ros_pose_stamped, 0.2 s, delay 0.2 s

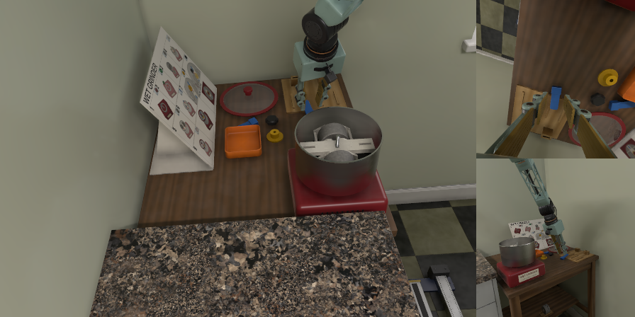R 969 424 68, 33 3 -94, -19 98 -3, 44. Camera -89 592 850, 72 6 -69, -1 -100 -10
pose: {position: {x: 0.9686, y: 0.4243, z: 0.0679}, orientation: {x: -0.094, y: 0.981, z: 0.000, w: 0.168}}
gripper: {position: 0.0440}

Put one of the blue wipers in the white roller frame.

pose: {position: {x: 0.9686, y: 0.4243, z: 0.0574}, orientation: {x: -0.094, y: 0.981, z: 0.000, w: 0.168}}
